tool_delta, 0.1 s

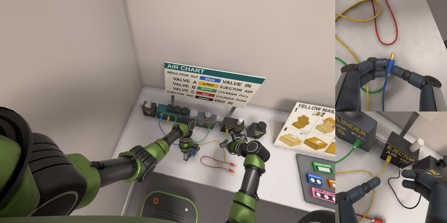R 369 849 355, 22 71 67, 89 -42 15, 40, tips 0 -29 129, 12 28 131, -12 28 130. L 151 939 290, 43 88 -20, -56 9 -82, 5, tips 0 8 126, 12 -13 133, -12 -15 130. Base. Camera 964, 0 84 54, 100 0 0

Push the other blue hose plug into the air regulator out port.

R500500500500500500499t500499500i500500500m500500500 L482500454519489480495t500486491i500517489m500513493 B500500500
